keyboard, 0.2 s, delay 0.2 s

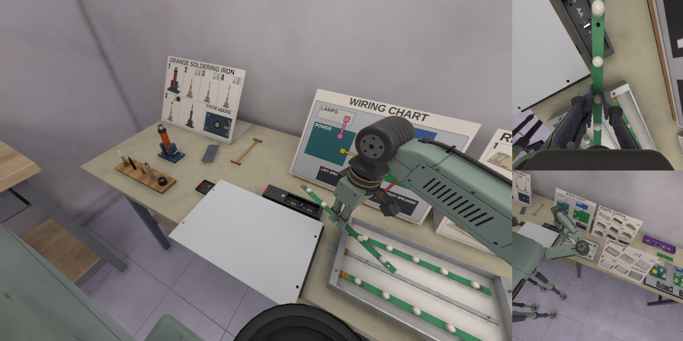R 221 448 287, 0 100 1, 84 0 54, 15. Base. Camera 527, 0 70 72, 100 0 0

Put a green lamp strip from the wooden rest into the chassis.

> d41 s36 q8 x15
